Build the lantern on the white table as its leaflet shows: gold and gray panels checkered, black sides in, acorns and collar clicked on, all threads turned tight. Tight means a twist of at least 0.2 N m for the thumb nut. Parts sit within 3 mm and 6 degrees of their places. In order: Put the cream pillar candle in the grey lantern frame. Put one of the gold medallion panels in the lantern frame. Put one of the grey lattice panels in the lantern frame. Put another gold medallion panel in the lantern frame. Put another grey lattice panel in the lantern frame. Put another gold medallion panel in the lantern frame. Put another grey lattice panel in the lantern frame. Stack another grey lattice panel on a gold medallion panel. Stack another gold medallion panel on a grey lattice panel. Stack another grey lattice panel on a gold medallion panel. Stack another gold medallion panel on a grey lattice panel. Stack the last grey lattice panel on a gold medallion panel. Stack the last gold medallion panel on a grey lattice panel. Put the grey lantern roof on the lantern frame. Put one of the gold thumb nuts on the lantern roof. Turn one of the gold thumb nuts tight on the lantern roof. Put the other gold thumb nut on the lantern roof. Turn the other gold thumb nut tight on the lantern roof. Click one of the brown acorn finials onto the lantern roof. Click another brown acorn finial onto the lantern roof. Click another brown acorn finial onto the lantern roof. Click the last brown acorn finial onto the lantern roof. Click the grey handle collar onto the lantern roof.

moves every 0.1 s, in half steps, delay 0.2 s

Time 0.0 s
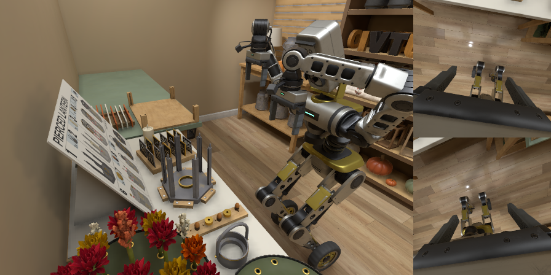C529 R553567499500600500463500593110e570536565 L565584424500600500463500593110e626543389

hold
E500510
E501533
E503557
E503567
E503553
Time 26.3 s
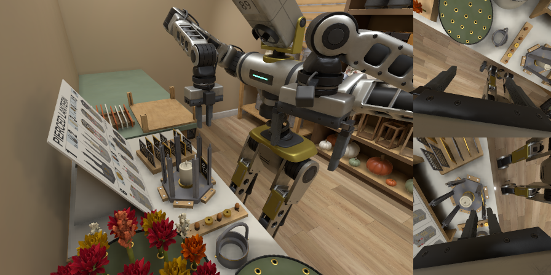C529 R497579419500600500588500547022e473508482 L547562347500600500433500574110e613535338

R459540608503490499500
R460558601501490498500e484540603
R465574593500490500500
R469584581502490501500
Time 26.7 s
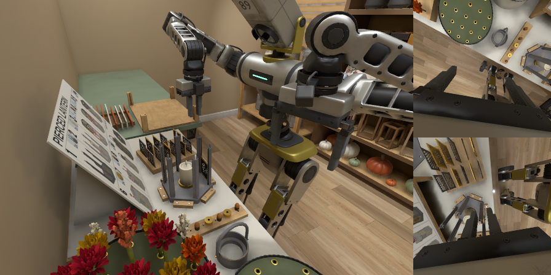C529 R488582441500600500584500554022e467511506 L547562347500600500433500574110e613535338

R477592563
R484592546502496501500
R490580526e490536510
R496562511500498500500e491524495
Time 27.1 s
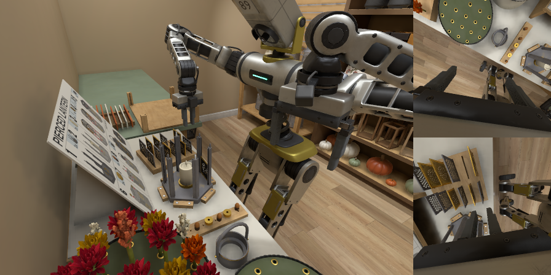C529 R481601457500600500581500558022e465522523 L547562347500600500433500574110e613535338

R499538502
R500516500
R500504500
hold
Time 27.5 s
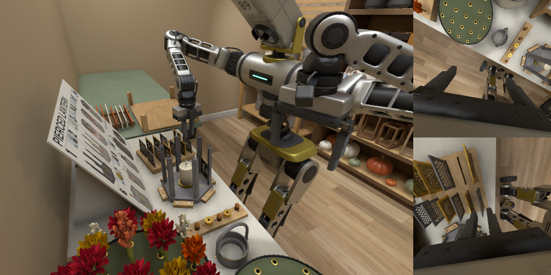C529 R481612459500600500580500560022e463528523 L547562347500600500433500574110e613535338

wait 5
R500516500
R500530500e492524493
R500530500e491530500
R500520500e495526502
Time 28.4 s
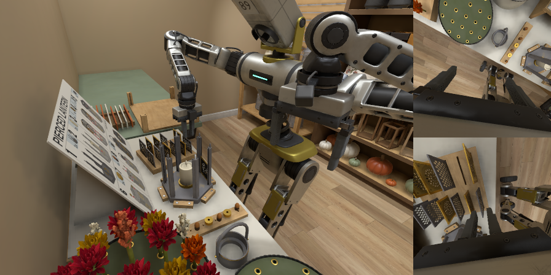C529 R481614459500600500580500559022e463529523 L547562347500600500433500574110e613535338

R500510500
R500504500500500500478
R500502500
hold
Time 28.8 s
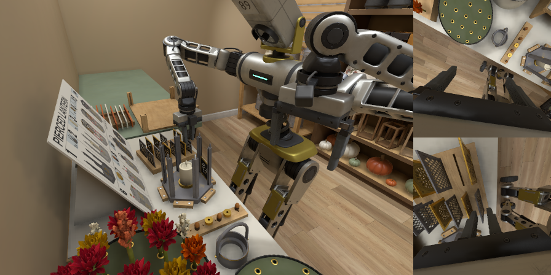C529 R481618459500600500580500559022e461534522 L547562347500600500433500574110e613535338

R500502500
hold
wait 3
R500474500
R500440500
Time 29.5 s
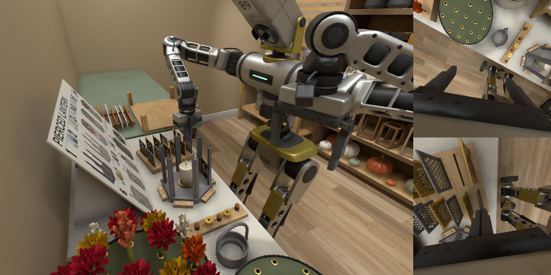C529 R481618459500600500580500559002e461534522 L547562347500600500433500574110e613535338

R501404498
R505384496500504500500
R524382477498518499500e519438494
R545388456498534499500e516428463
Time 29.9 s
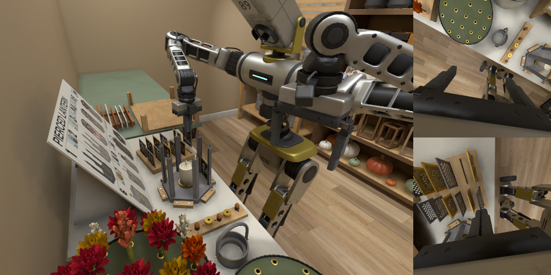C529 R481600459500600500581500558002e465527527 L547562347500600500433500574110e613535338

R558398441498544499500e516424438
R564406430496550498500e522426427
R560414419496554498500e527426417
R553422408496558498500e535432412
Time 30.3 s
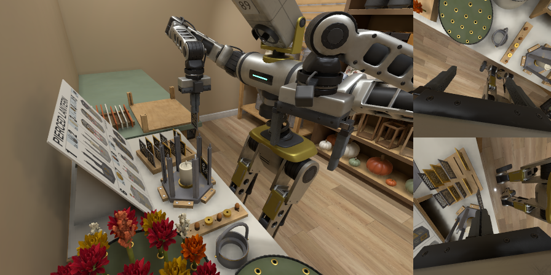C529 R491580449500600498593501536002e467515520 L547562347500600500433500574110e613535338

R535436391496562498500e540442403
R516454379496564500500
R497474373495562502500
R482494371495558502500
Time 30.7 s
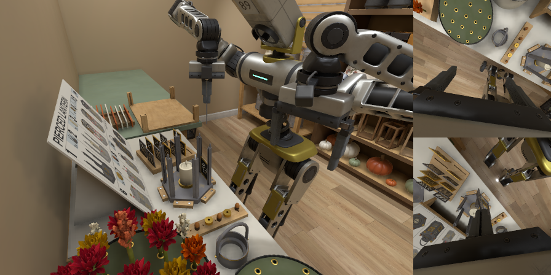C529 R500565429500600496600500493002e475500501 L547562347500600499433500574110e613535338

R475518379495554502500
R476540395495546502500
R483556436496528503500
R491560475
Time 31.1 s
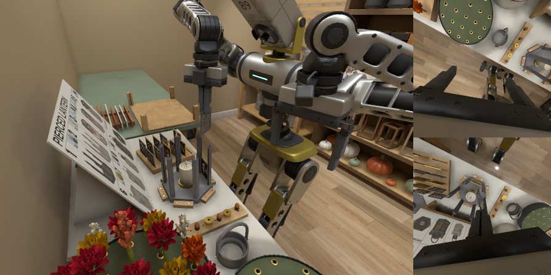C529 R498565402497600495588500452002e483498477 L547562347500600499433500574110e613535338

R496542495497502501500
R497522501
hold
hold
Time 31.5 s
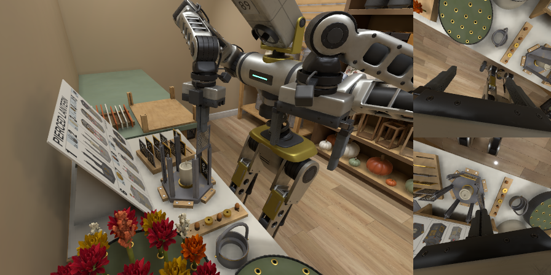C529 R496575396496600493584500445002e484503468 L547562347500600500433500574110e613535338

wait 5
R500502500
R500506500
R501510503
R503510504
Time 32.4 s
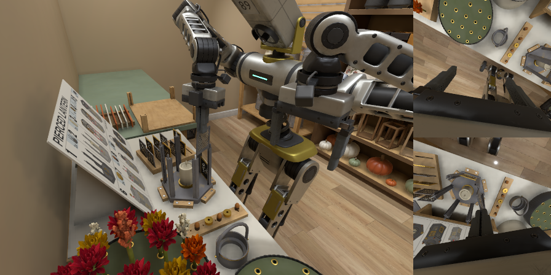C529 R496575396496600493584500445002e483503468 L547562347500600500433500574110e613535338

R501510503
R498510499503500499500
R499510497506500497500
R497510496506500497500
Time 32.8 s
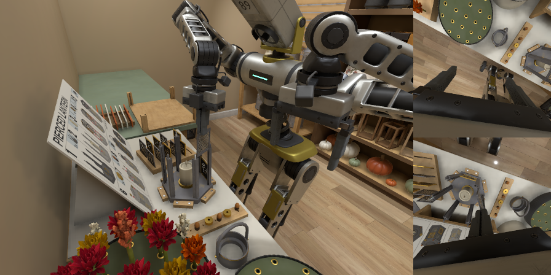C529 R497577397495600493584500445002e483503468 L547562347500600500433500574110e613535338

R497510496505500496500
R499506497504500497500
hold
hold
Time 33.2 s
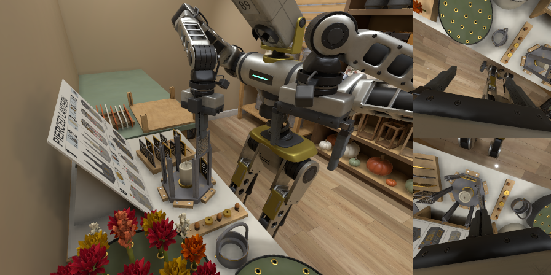C529 R496580396498600497584500445002e483506465 L547562347500600500433500574110e613535338

hold
R498524499501500498500e500508491
R496552498504500497500e496522482
R499578497504500497500e493534476
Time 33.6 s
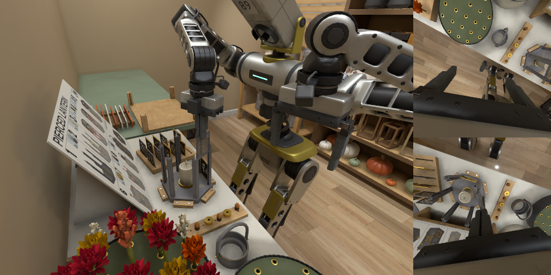C529 R496580396498600498584500445002e483507465 L547562347500600500433500574110e613535338

R498590499
R500594500
R500592500
R500582500
